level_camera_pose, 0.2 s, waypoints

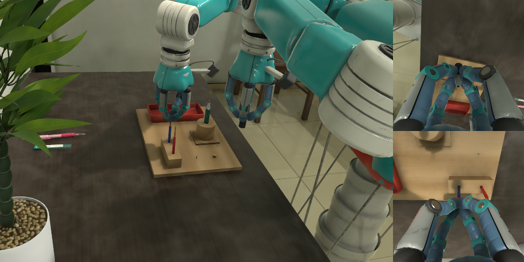R -16 405 723, 1 100 1, -49 1 -87, 1, tips 0 -7 123, 7 0 123, 0 8 123, -7 0 123. L 126 324 612, 0 100 0, -27 0 -96, 7, tips 0 11 122, 11 0 122, 0 -10 123, -10 0 123. Base. Camera 516, 5 52 85, 99 -10 0
R496601431501600501451501413001t500500500i500500500m500500500r500500500 L531581403500600500473500404007t500500500i500500500m500500500r500500500 B500500500

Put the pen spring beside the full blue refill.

R496603431501600501451501413000t500505497i493500496m500492497r507500496 L531581403500600500474500404000t499488493i482502489m498518489r518502489 B499500500
